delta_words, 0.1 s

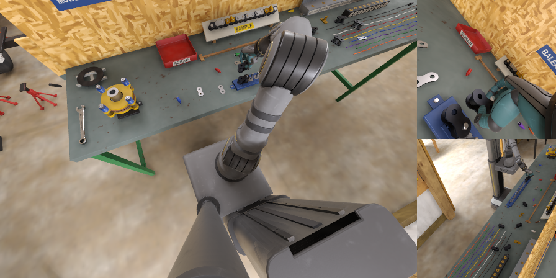R 170 495 569, -1 100 0, -52 -1 86, 9, tips 15 23 90, 15 54 92, 6 37 53. Base. Camera 579, 0 93 36, 100 0 0

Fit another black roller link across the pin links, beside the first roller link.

R right 58 down 1 near 6 cw 7 close 9t500506497i501492497m500499501
